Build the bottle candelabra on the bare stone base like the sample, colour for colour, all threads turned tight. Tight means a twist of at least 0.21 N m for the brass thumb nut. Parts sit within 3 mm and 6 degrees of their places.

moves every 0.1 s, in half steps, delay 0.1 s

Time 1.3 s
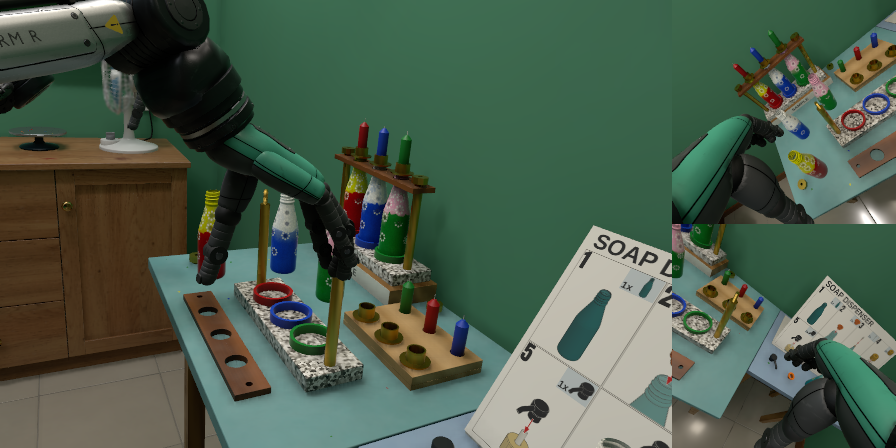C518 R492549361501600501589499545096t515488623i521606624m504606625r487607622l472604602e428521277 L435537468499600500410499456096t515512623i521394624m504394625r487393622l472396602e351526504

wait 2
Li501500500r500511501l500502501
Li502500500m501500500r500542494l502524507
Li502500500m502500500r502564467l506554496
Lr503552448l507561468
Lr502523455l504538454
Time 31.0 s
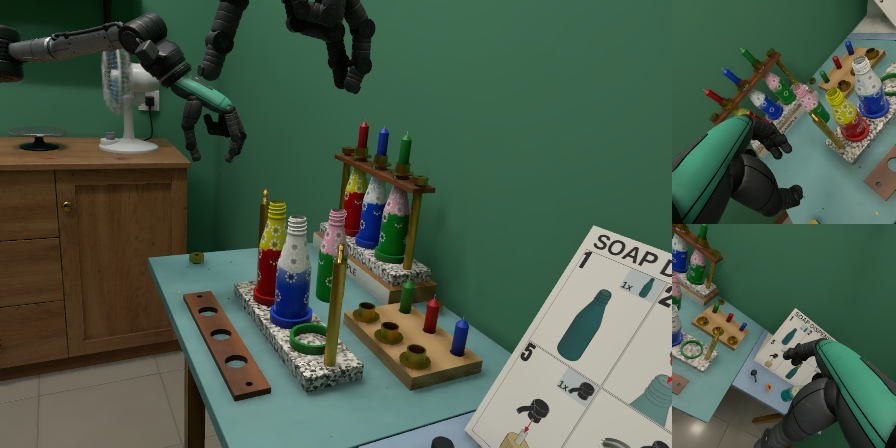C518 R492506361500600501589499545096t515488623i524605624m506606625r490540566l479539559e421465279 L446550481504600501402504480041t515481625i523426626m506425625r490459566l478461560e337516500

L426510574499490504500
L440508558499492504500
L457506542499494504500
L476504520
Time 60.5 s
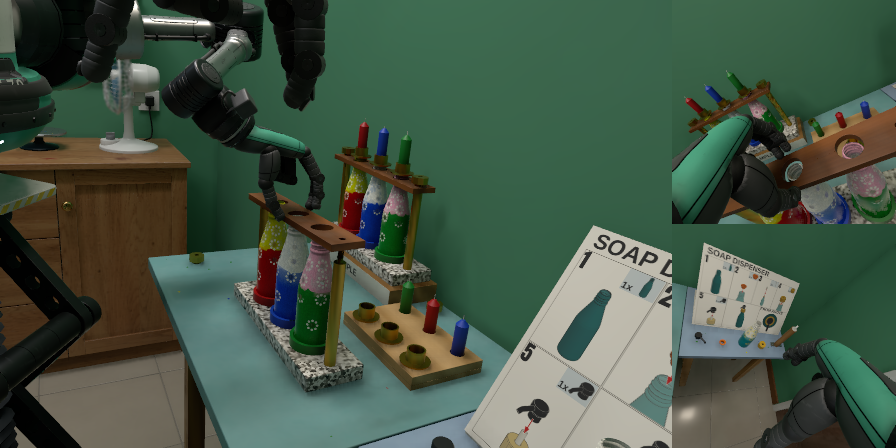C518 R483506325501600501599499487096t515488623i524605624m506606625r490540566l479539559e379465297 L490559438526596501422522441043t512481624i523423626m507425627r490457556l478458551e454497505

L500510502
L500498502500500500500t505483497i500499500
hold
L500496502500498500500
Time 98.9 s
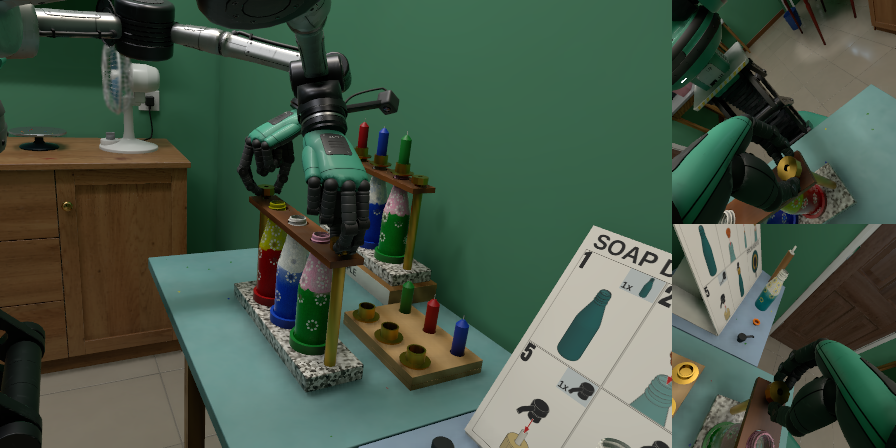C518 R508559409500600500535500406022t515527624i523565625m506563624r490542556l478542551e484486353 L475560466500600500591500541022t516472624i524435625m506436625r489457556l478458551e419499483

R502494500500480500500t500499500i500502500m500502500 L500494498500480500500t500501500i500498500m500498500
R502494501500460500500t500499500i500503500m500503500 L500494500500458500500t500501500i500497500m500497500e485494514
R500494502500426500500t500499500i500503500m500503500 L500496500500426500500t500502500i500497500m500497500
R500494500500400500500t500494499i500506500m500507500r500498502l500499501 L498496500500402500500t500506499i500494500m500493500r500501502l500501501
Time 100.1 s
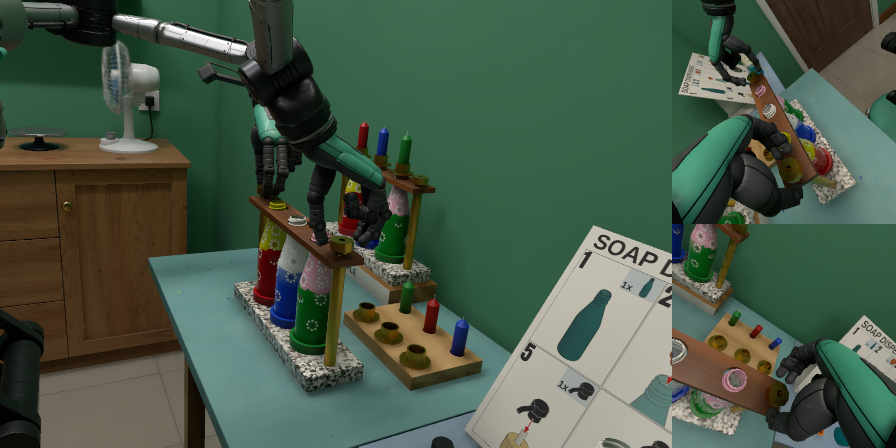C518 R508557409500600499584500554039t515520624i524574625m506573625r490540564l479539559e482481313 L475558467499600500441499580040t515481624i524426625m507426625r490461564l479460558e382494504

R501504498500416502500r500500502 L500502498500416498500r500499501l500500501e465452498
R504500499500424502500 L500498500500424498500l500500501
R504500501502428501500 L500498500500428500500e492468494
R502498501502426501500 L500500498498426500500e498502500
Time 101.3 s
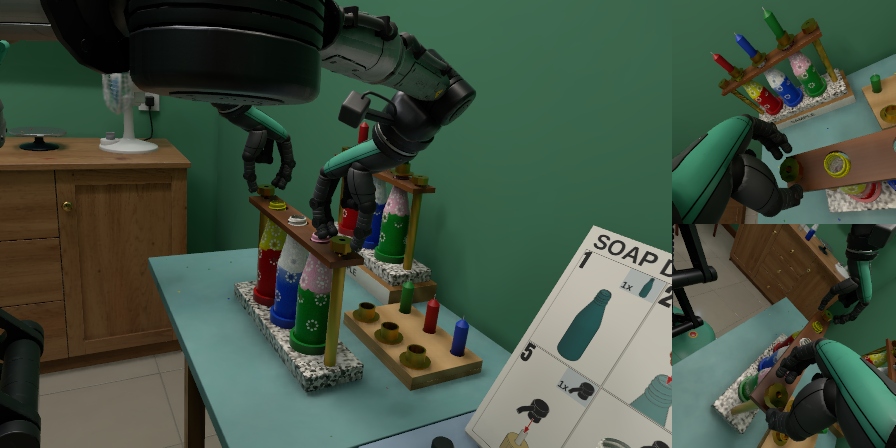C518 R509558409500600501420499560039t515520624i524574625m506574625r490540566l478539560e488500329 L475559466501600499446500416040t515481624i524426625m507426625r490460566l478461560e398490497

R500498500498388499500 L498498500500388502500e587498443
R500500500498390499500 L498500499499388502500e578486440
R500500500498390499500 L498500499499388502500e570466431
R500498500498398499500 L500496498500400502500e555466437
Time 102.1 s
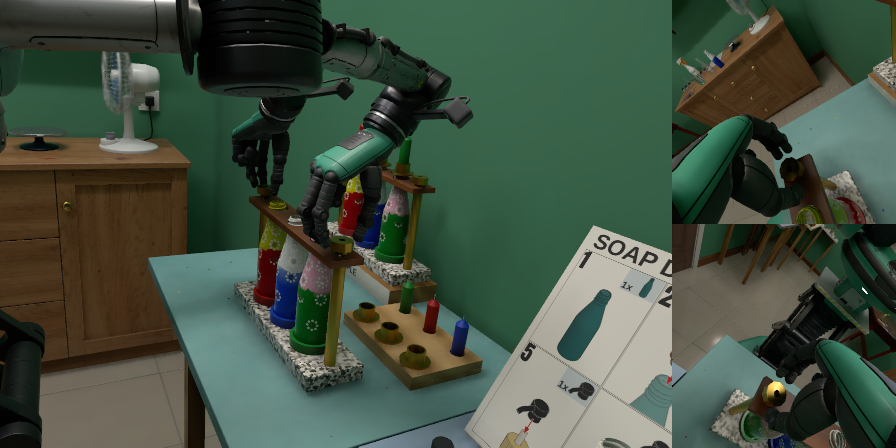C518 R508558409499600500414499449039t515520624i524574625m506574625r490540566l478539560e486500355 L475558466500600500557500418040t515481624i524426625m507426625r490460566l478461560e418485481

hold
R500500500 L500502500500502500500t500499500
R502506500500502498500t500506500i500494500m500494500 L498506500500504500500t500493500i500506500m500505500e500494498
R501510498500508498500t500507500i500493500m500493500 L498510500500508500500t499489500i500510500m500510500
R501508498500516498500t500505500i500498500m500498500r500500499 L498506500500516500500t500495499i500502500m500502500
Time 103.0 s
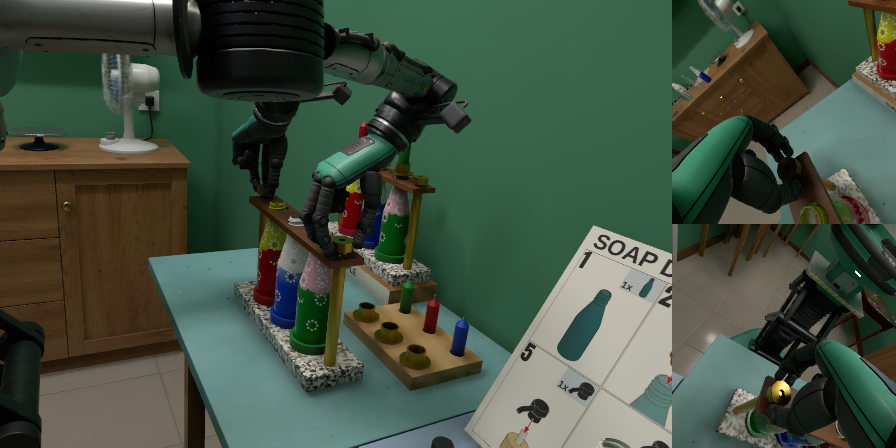C518 R508560409501600499405500468026t515526625i524567625m506566625r491540566l479539560e487500351 L475560466500600500539500408027t515475624i524433625m507433625r490460566l478461560e415483483

R498500499502592500500t501506498i500499499m500499499r499500499l500500499 L500500500500592500500t501482495i499507498m499507497l501500497e451478535
R500498498502604500500t502513497i499497499m500497498r500500497l501500497 L500498500500604500500r500500497
R500498500502606500500t502518495i499494498m500493497e503492396 L500498500502606500500t501483496i499508498m500506498r500500497l501499498e427484547
R499498502502608500500r500500497 L500498502502606500500t501484496l501499498
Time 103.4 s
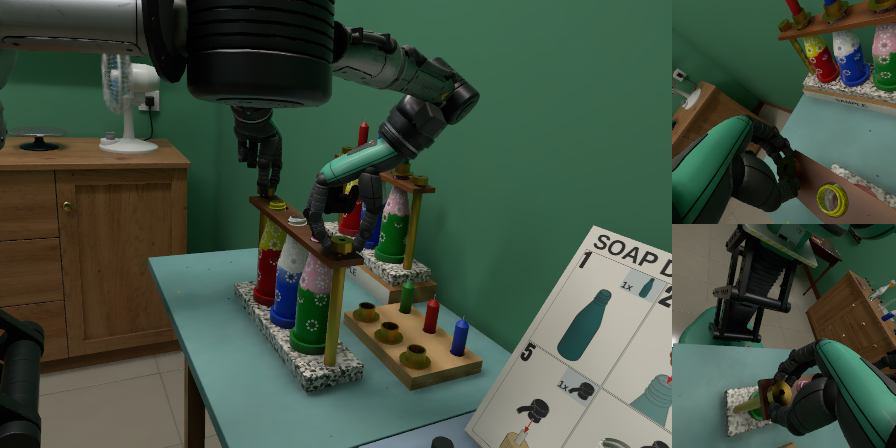C518 R509560409501600499405501532023t514528624i524565625m506567625r490540564l479539558e489500333 L475560466500600499475499403022t516471624i524434625m505436624r490460563l479461557e403479491

R499498502502608500500i499493498m499491496r500500497l501500498 L500498502500606500500r500500497l500500498e413504548
R498498500502608500500t501511497i499495499m499493498l501500498 L500498500500608500500r500500497l500500498e406530552
R499498502502606500500i499496499r500500497l500500498 L500498502500606500500
R499498502502598500500t502512497r500500497l500500498 L500498502500598500500t500486496r500499497l500499498
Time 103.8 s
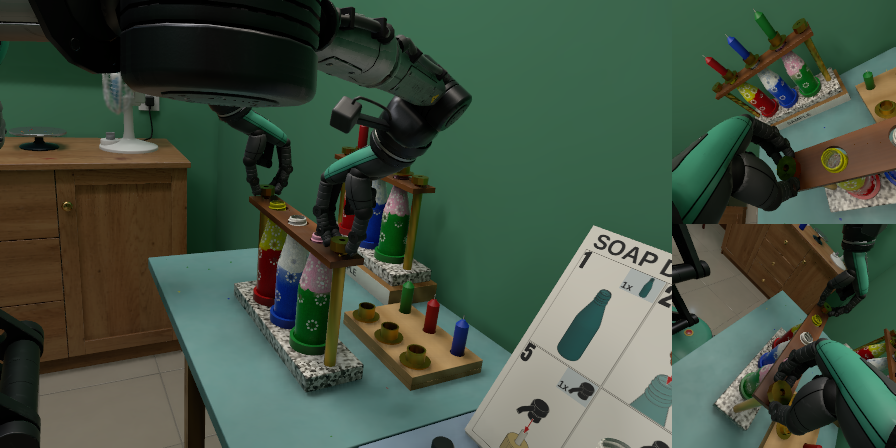C518 R509559409501600499454501589022t515528624i524565625m506566625r490540561l479539555e485497314 L475560466500600500415500448021t515471624i524435625m505435625r490460559l479460554e385483501

R500498502502590500500t502515496i499495499m500493497l500500498 L500500500500590500500
R500498502502584500500t502517496i499494499m500492497r500501497l500501498e480436478 L502500500500584500500t499487496l500499498e473510507
R500498500502578500500t502517495l500501498 L502498500500578500500r499499499
R500498500500574498500t502518495e491464496 L502498501500574500500m501505498l500499499
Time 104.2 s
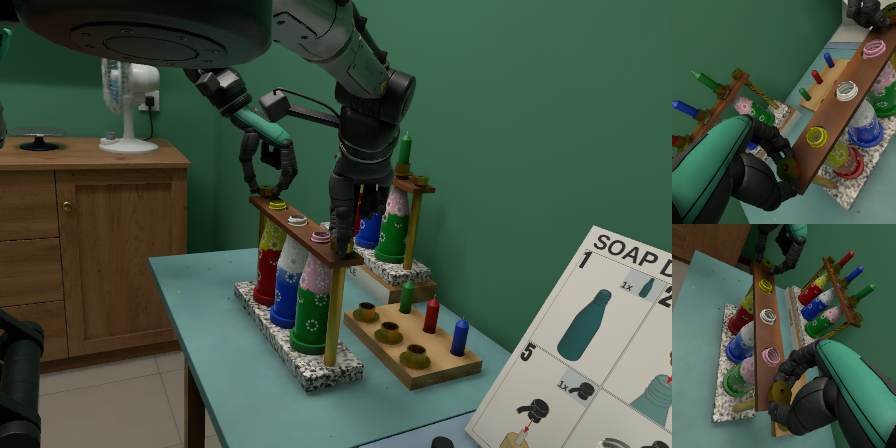C518 R509559409501600500516500599022t514528624i523564625m506566625r490540558l479540553e481487307 L475560466499600500400499509022t515472624i524435625m505436625r491459557l478459552e377486503

R500500502500574498500t502516495i499494498r500501499l500501499e502504500 L500498502500572500500i499506498r499499499e499534506
R502498501500576498500t503515496i499495498m500492497e509528504 L500498500500574500500
R502498501500578498500t503513496m500493497r499501499l500501499 L500500500500578500500
R502498501500588498500r499501499 L502498500500588500500t500485496i498508498m500506498r500499500
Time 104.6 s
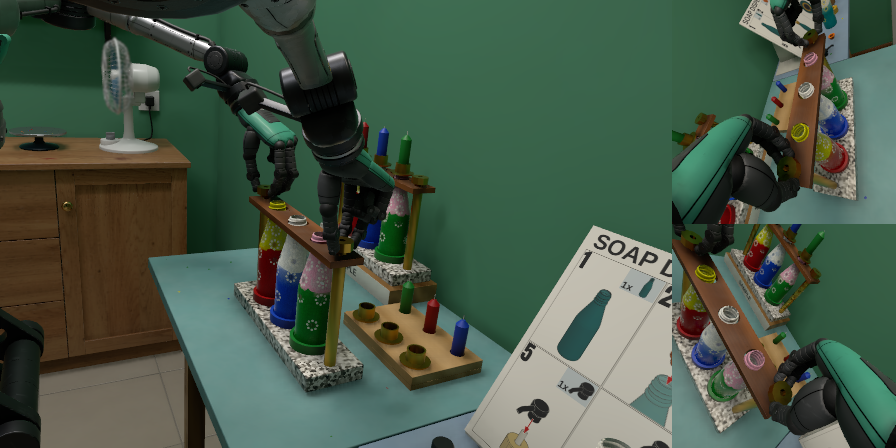C518 R508559409500600500563500578022t514529624i523565625m506566625r490541557l478541551e482489308 L475560467499600500418499557022t515472624i524435625m506435625r490458556l478458551e379492504

R502498500500600498500t502514496m500492497r499502499 L500498498500598500500t500484496
R502498500500606498500t502516496m499491497 L500498498500606500500
R504496499500608498500i499493498m499491496e518490597 L500498498500610502500e591522469
R504496499500610498500 L500498498500610502500t500486496
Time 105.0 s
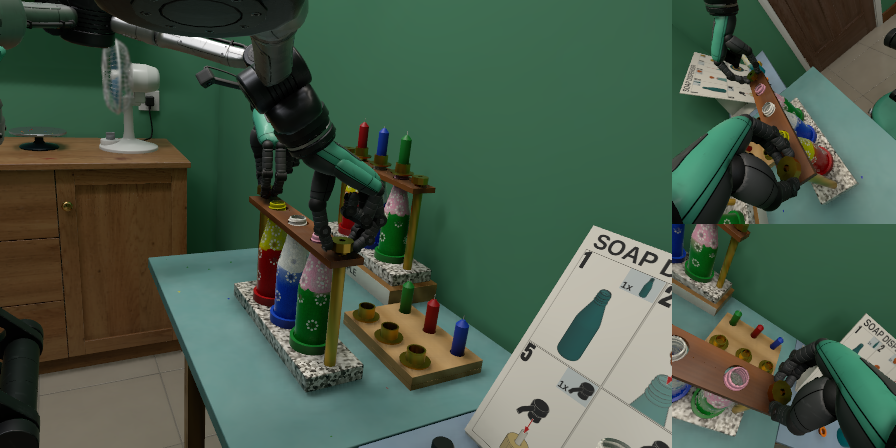C518 R508559409500600501598500519022t515529624i523565625m506566625r490543556l478542551e486488323 L475560467501600500474500597022t515471624i524435625m506435625r490457556l478458551e393499501

R503496497498610499500t502516495e506492608 L499498496500610502500t500487496i499508498e597506449
R501496498498610499500m500492497 L499498496502608501500t500488496i499507498m500505498
R501496498498608499500e496504592 L499498496502608501500t500488497
R499498496498608499500e489494589 L497498497503610503500e573498439
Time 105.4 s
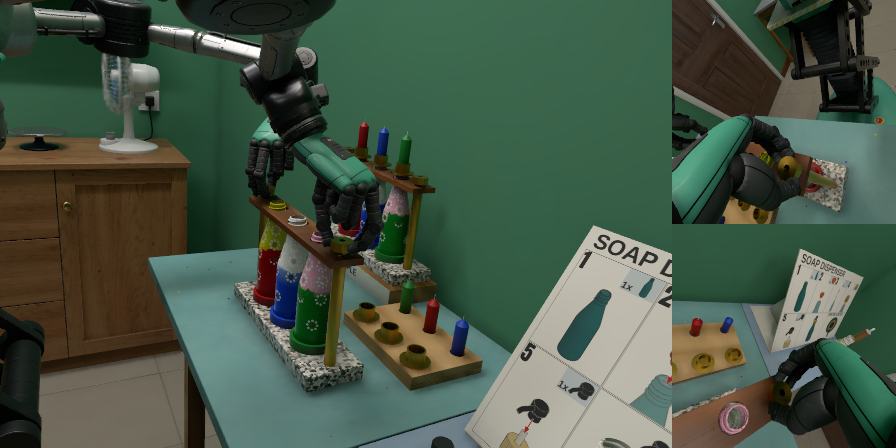C518 R508560409501600501584500445022t514528624i523564625m506566625r490543556l478542551e487489342 L475560466501600499549500587022t515472624i524435625m506435625r490457556l478458551e411500490

R499496496498608499500e480480585 L498498499505608503500t499486496i498507498
R499496496498580500500 L500496498505578503500t500485496
R499496496498538500500e492496525 L498496499502536501500
L498498499502510501500
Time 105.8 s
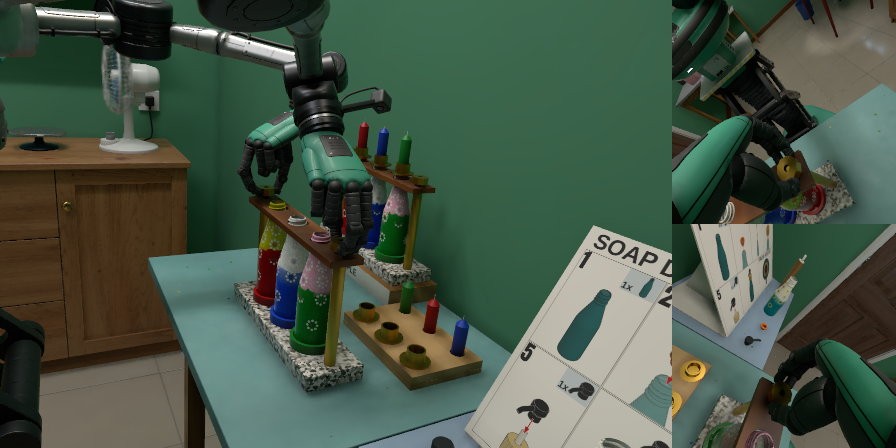C518 R508560409501600501538500408022t514528624i523564625m506565625r490543556l478542551e485487353 L475560466501600499590500544022t515472624i524435625m506435625r490457556l478458551e419499483

hold
Rt502516496i499496499 Lt499487496
R499496496499498502500t501507499i500498500m500497499 L498496499502498501500t500494498i499503499m500502499
R499496496499494502500t500499500i500501500m500501500 L498496499502494500500t500501500i500499500m500499500
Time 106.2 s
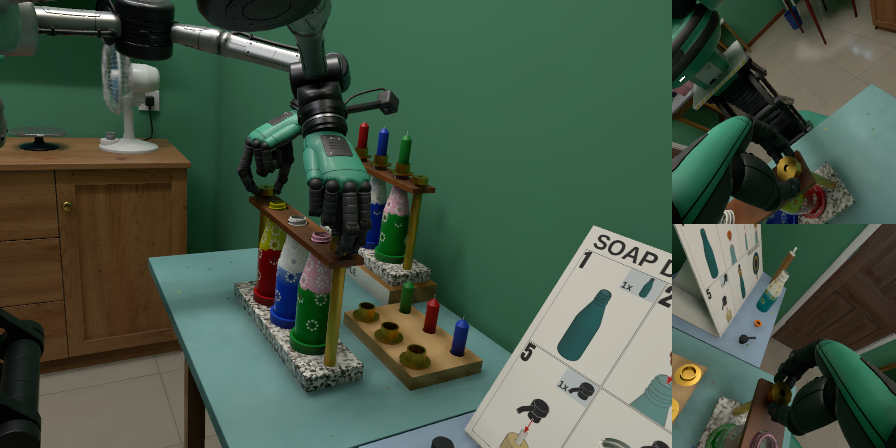C518 R508560409501600500534500406022t514528624i523564625m506565625r490543556l478542551e484486354 L475560466500600499591500541022t515472624i524435625m506435625r490457556l478458551e419499482

R500496498498486500500i500501500 L500496498500488500500
R498494499498478500500t500499500i500502500m500502500 L500494498500478500500t500501500i500498500m500498500
R498494499499450502500t500499499i500503500m500503500 L500494498500450500500t500502500i500498500m500498500
R500494498499418502500t500497499i500504500m500505500e502472448 L498494500500416498500t500503500i500496500m500496500e457498544
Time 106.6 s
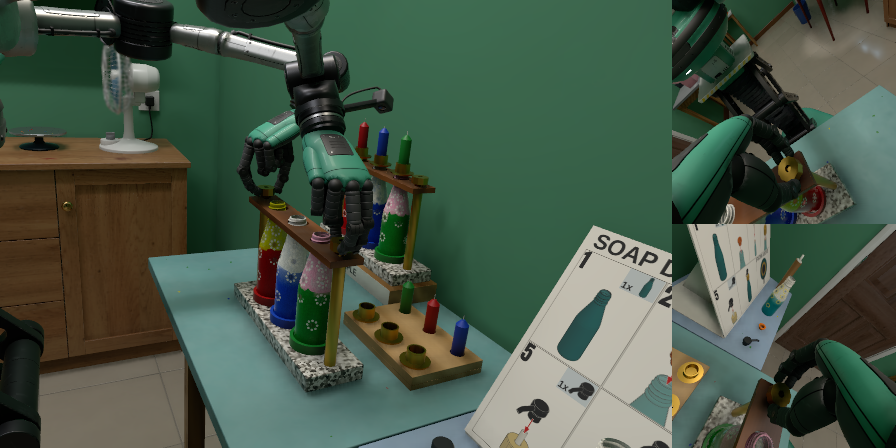C518 R508559409501600500546499411026t515525625i523565625m506567625r490543556l478542551e484484351 L475560466500600500585500552026t515474624i524433625m506434625r490457556l478458551e417500484

R500496498499396502500t500494499i500506500m500506500r500498504l500499504 L498496500500396498500t500506500i500494500m500494500r500501502l501502502
R498496499500390502500t500495500i500506501r500499504l500499503e500472418 L499494502500390498500m500494500r500502506l500501503
R498496500500390502500t500497500r500498507l501498506 L500496500500388498500r500501504l501502506
R498496500500390502500m501501500l500500503 L500498500498388499500t500501500r500501503l500501503e406492554
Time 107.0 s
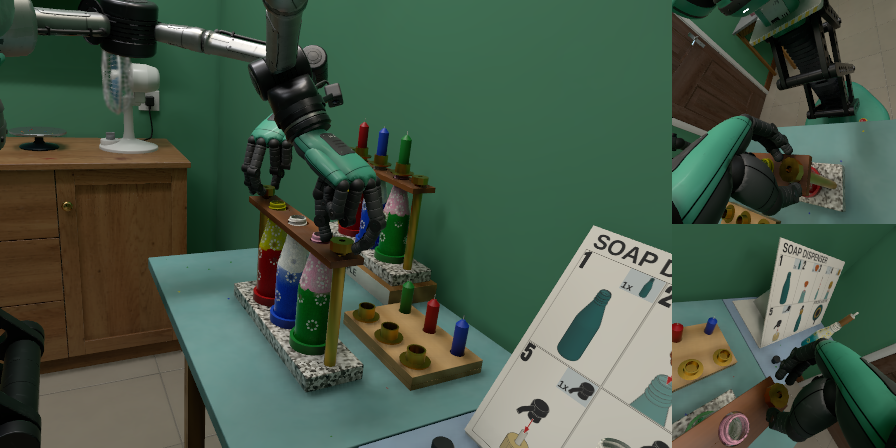C518 R509558409500600500594500466039t515519624i523572625m506573625r490541559l478541554e485479335 L475559466500600501529499596038t515480624i524427625m506427625r490459560l478459553e402499496

R498500500500390502500t500501500r500500504l500500503e492502399 L500500500498388499500r500500502l501502503
R500500500500390502500r500500502l500500502 L500498502500388498500l500501503
R500498500500394500500r500500502 L500496502499394496500r500500502
R500502498500400502500e489540420 L498500500499400496500r500500502e432466515
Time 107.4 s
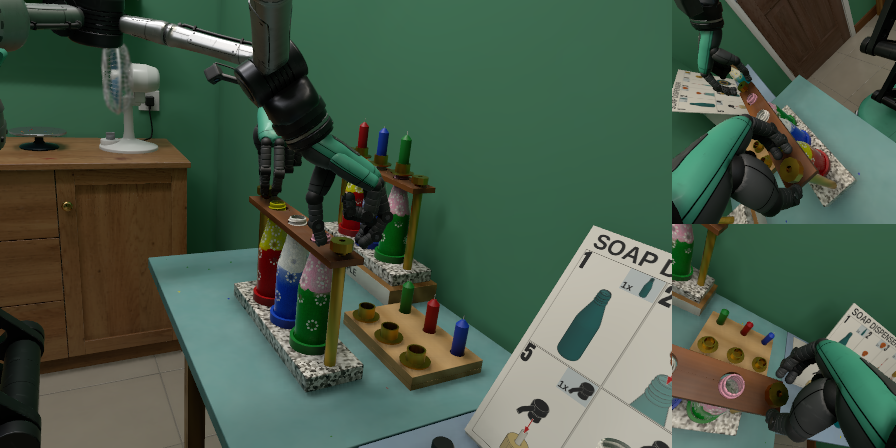C518 R509558409500600499590500543039t515519624i523573626m507573625r490541564l478540558e482481315 L476558467499600501452499588039t515480624i524426625m506426625r490459563l479461558e384496504

R500500500500408502500r500500502l501500501 L498498500500406498500r500500502
R502500500500418502500 L500498498498416499500r500500502l501500501e468452497
R502500501502426501500 L500500498498426499500
R502500501502428501500l500499501 L500500498500428500500e493482498
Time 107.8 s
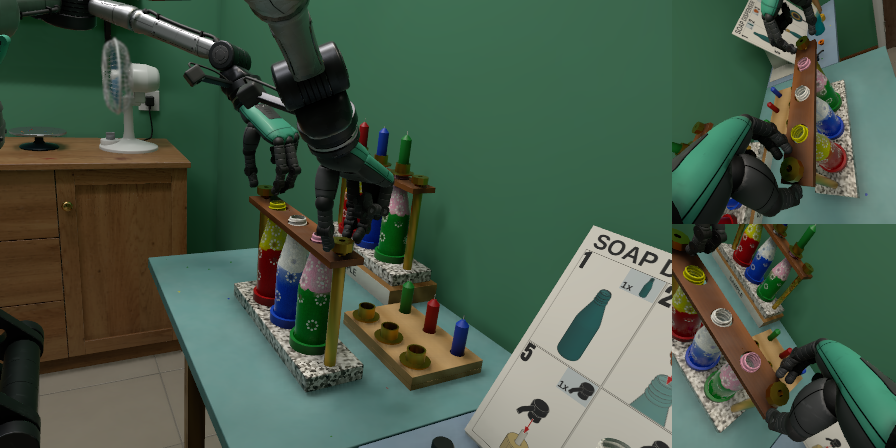C518 R508558409501600499547501588039t515520624i523573626m507573625r490541566l479540559e481486307 L475559467500600500409500541039t515480624i524426625m506426625r490459565l479461559e377486504

R502500500500428502500 L498502499500426500500e500512502
R502498500500424502500 L500500502500424500500e509526504
R502498500500418502500 L503498503500418498500
R500500500500406502500e522532548 L502498501500406498500
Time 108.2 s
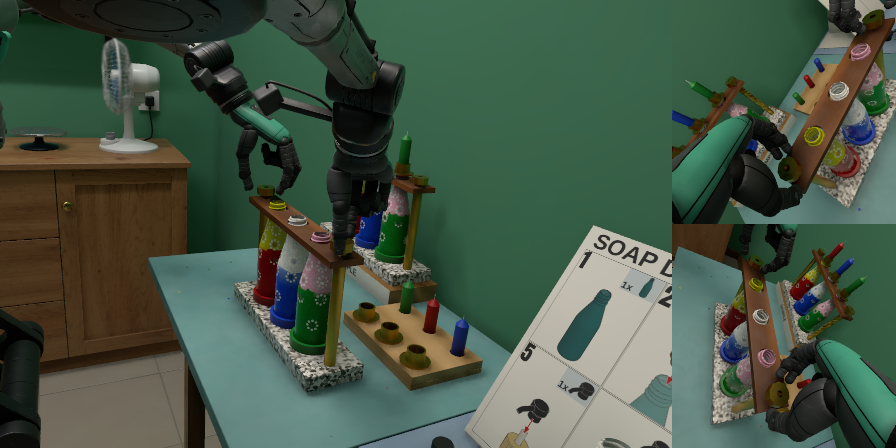C518 R509558409501600499496501600039t515520624i523573626m507573625r490541566l478539560e483493309 L475559467499600500400499490039t515480624i524426625m506426625r490459565l479461560e378489504

R500500500500396500500 L500498500500396500500
R500498502500390500500 L500498500502392500500e589482468
R500500500500390502500 L500500500502390500500
R500500500500388500500 L500500500500388500500e597492451
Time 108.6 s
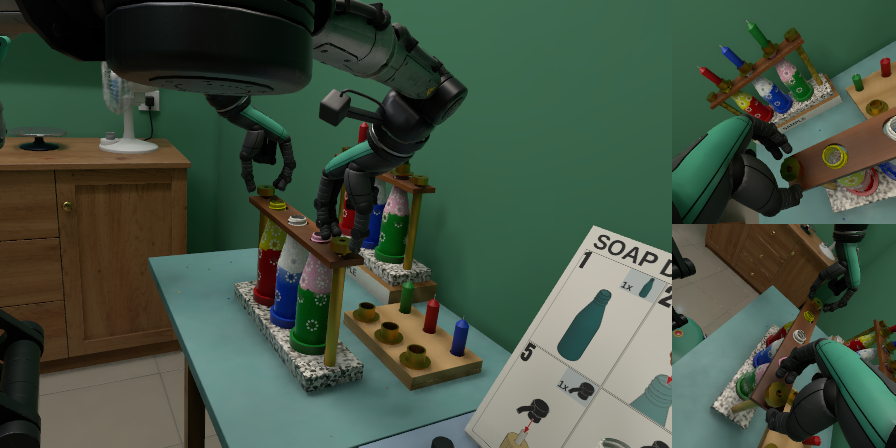C518 R509558409501600500430501571039t515520624i523573626m507573625r490541566l478539560e488499325 L475559467500600500433500426039t515480624i524426625m506426625r490459565l479461560e394487498

R498502500498388500500e506510614 L498502499499388502500
R498500500498390499500 L500498498500388502500
R500498500498390499500e488494602 L498498499500388502500e573504445
R501498498496388499500 L497500497499388502500e563482439
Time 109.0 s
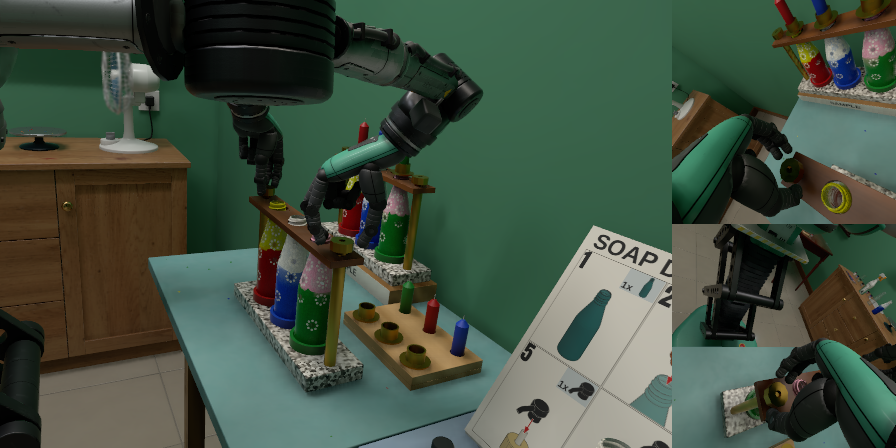C518 R508558409500600501400500501039t515520624i523573626m507573625r490541566l478539560e488500346 L475559467501600500506500400039t515480624i524426625m506426625r490459565l479461560e411488488

R502496500496404499500 L500498498500406500500e548474445
R500500498498446499500 L500498498500446500500
hold
R501500498
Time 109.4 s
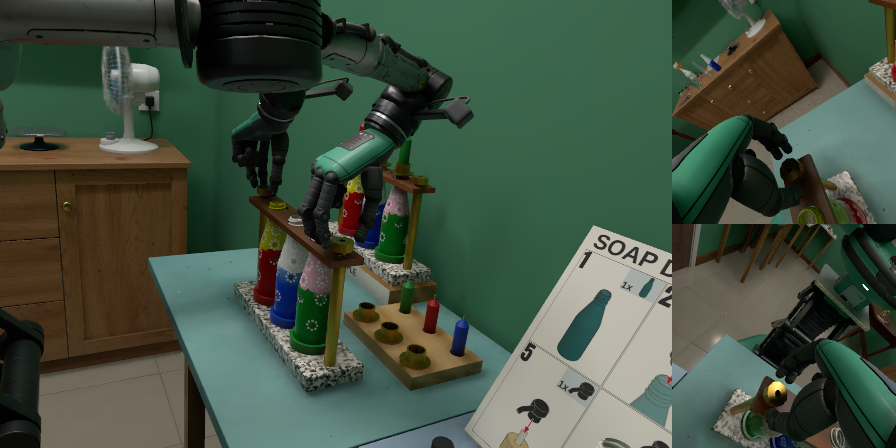C518 R508558409500600501414500449039t515520624i523573626m507573625r490541566l478539560e486499355 L475559466500600500557500418039t515480624i524426625m506426625r490459565l479461560e417485481

R502500500498500499500
hold
hold
R500504500500504500500t500504500i500494499m500496500 L500506500500504500500t500495500i500505500m500504501
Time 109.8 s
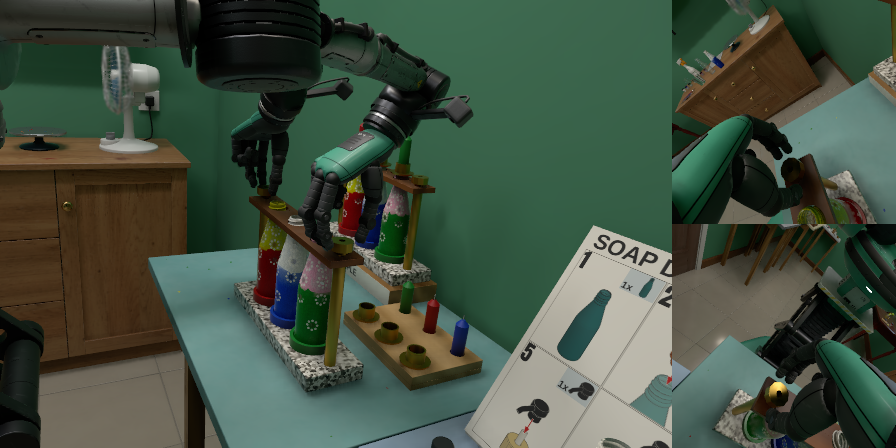C518 R508558409500600500414500449039t515520624i523573626m507573625r490541566l478539560e486499356 L475559466500600500557500418039t515480624i524426625m506426625r490459565l479461560e417485481

R498508499502508500500t500510500m500491500 L502510500502508500500m500509501
R498508499502516500500i500494499m500496500 L500508502502516500500t500495500i500505500m500510500
R500504498500524500500t500503500i500496500m500495500 L500502500500524500500t500496500i500505500m500506500
R500500500500532500500t500497500m500497500 L500498500500532500500t500496500i500505500
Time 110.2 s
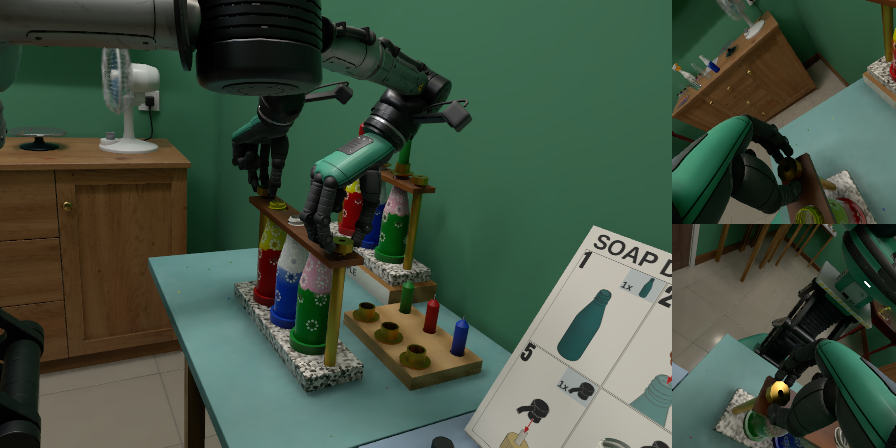C518 R508560409500600500410500456026t515526624i523567625m507567625r490541566l478539560e486500354 L475560467500600500550500413027t515475624i524432625m506435626r490459565l479461560e417485482

R498498500500542500500t501500500i500502501m499500500 L500498500500542500500t500496500
R500498500502568500500t501507499i500499500m499498499r500500499l501500499e510500450 L500498500500568500500t500497499i500501499m500503499e466478521
R500500500502592500500t501513497i500497499m500496498r500500497l501500497 L500500500500592502500t500491498i499503499m500506498r500500498l500499498
R500500498502604500500t501512497i500495498e511496404 L500498500500604502500t500488497i499505499m500507497r500500497l501500497
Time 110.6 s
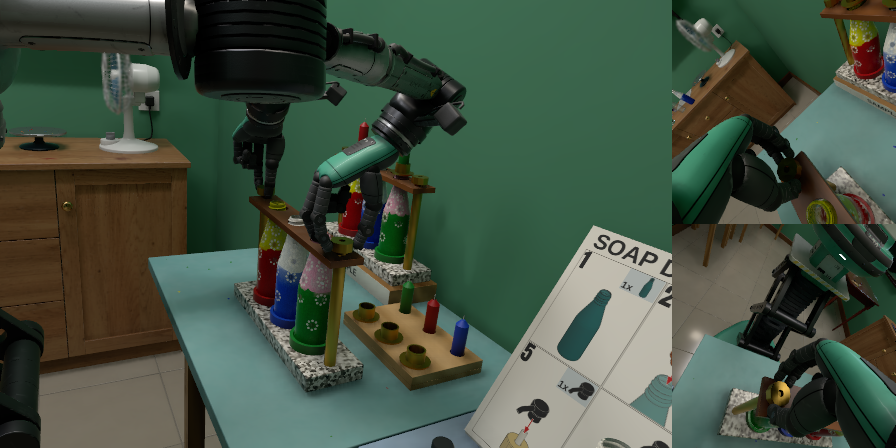C518 R508560409501600500400501494024t515527624i524566625m506566625r490541566l479539559e488501344 L475560467500600500512500401024t516474625i524435625m506435626r490459565l479461560e410481486

R498498499500606500500t502512497i499495498m500495498r500500497l501501497 L498498500500606500500t499486496i499505499m500507497l501500497e425484547
R498498500500608500500t503513497i499494499r500500497l501501497 L498498500500606500500t499484495i499505498m500508496r500500497l501500497
R496498501502608500500t504515496i499494499m499494498 L499498502500606500500m500508497r500500497e415502546
R496498501502608500500i499493498m500494498r500500497l500500498e481480398 L498498500500606500500t499486496l500500498e409524549
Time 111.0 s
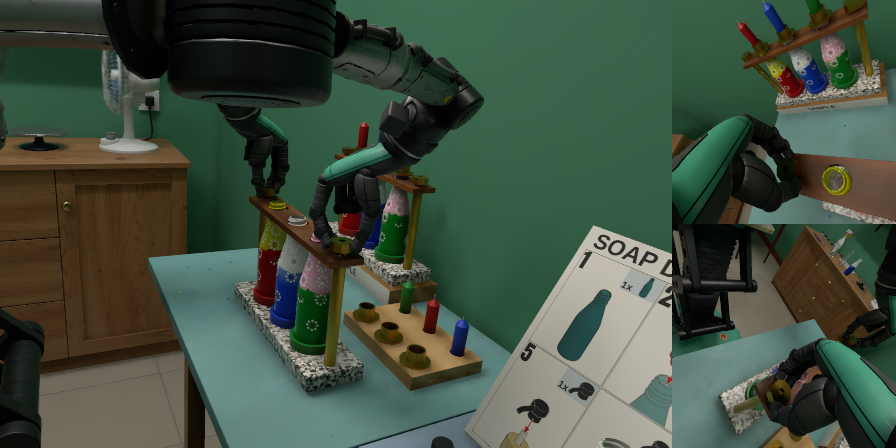C518 R509560409500600499424501565022t514529624i524565625m506565624r490540562l479540555e488499323 L475560466499600500440500420021t517472624i523437625m506436625r490459562l479461556e395479496

R498498500502606500500r500500497l500500498 L499498502500606500500t499485496r500500497l500500498
R496498501502600500500l500500498e477466433 L499498502500598498500t498485496i500506499l500500498
R496498501501592498500r500501497l500501498e476452454 L499498502500590498500e458516512
R496498501501584498500 L500498502498582500500r500499498l500499498
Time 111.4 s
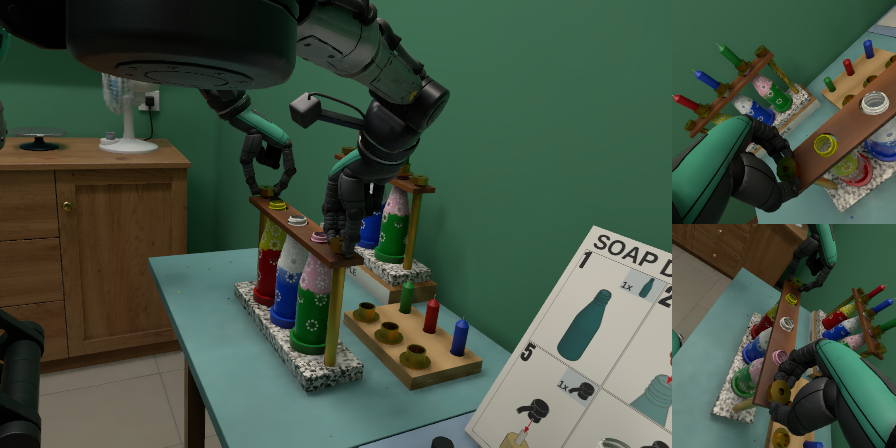C518 R509560409500600499487501599021t514528624i524565625m506564624r490540559l479540553e483492309 L475560466500600501402500480021t517472624i524436625m507436625r490459559l479461553e380485503

R496498501501576498500 L501498504498576500500
R497500503502570500500t505516495r500501499l500501499 L501498504498570499500t498487496i499504498e488534509
R497498503500570498500e498494500 L503498503498570500500t498488497i499503499m499508497r500499499l500499499
R497498503500574498500e506526501 L503498503498572500500t498489497m499507497
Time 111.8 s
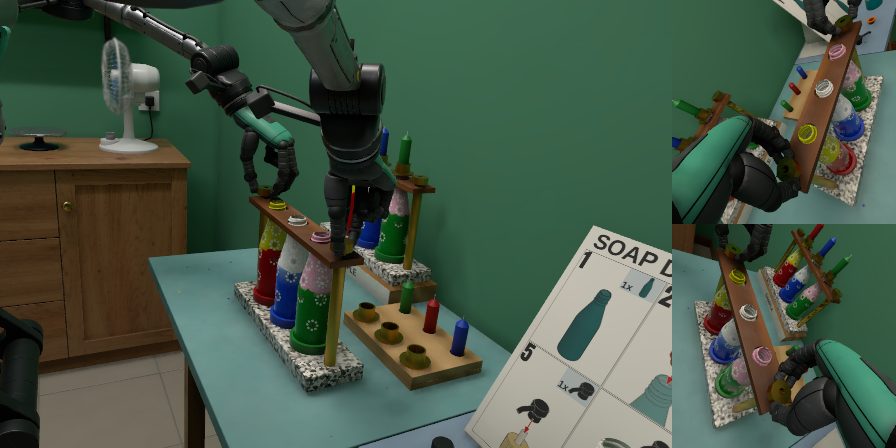C518 R509559409500600500540500592021t514529624i524565625m506565624r490542557l478541551e481486307 L475560466500600501406500534021t516473624i524437625m507436625r490459557l479460552e377489504

R499498504500576498500t505515496r500501499 L503498503498576500500t498487496i499504499r499499499l500499499
R499496504500584498500 L503498503500584500500m500507497r499499499
R499496504499596496500 L502498501500596502500t497486496l500499500
R501498504499606496500 L502498501499604502500t497485496i499505499m500508497e575524479
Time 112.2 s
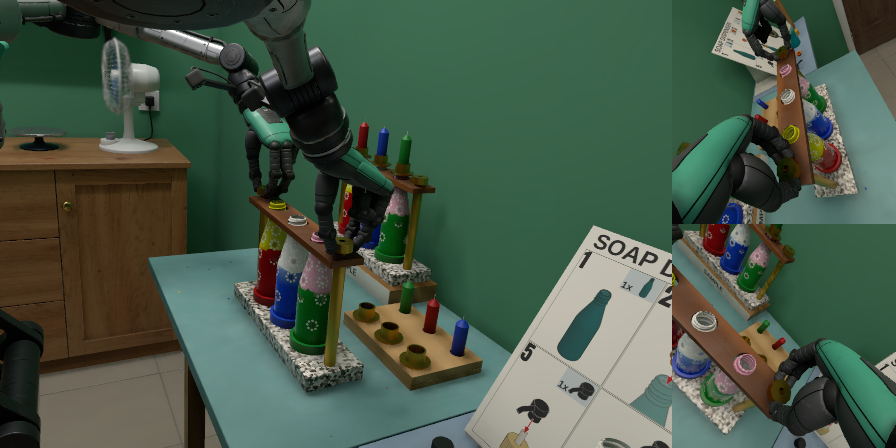C518 R508559408499600500583501555021t514529624i524566625m506565624r490543556l478541551e484488314 L475560466500600502439499580021t517473624i524436625m506436625r490457556l478459551e384497504

R501496504500608498500 L502498501497608503500
R500496502500608498500 L502498501499608502500
R500498502497608497500e507496605 L502498500499608502500i499506498e593508450
R502496501497608497500e501494603 L501498498500606502500
